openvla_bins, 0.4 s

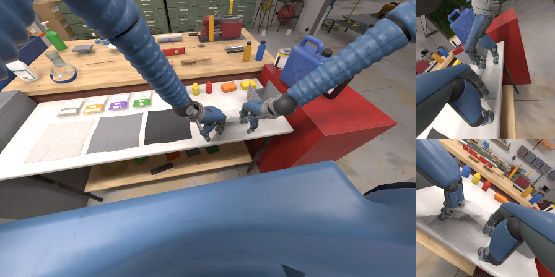R 231 -77 828, 0 58 82, -24 -79 56, 50, tips 27 38 197, 37 114 199, 7 116 199, -22 115 194. L 32 -25 791, 0 57 82, -75 54 -37, 57, tips 27 -33 198, 37 -115 200, 7 -117 200, -22 -116 193. Camera 1473, 0 -58 -81

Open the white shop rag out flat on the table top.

128 108 115 128 128 128 96 128 130 128 128 127 128 128 127 128 128 127 128 121 109 116 129 104 95 83 128 122 127 128 131 128 128 130 128 128 129 128
